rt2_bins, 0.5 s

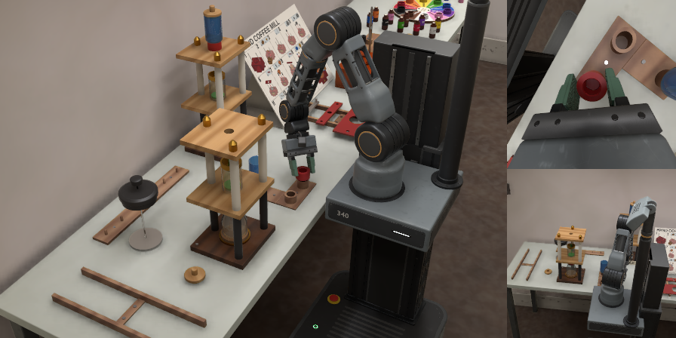R 48 -243 887, 35 36 -87, 72 -69 0, 43. Base. Camera 1491 477 2006, -70 -44 -57, -51 86 -3

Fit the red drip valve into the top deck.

0 146 123 188 128 128 133 153 128 128 128
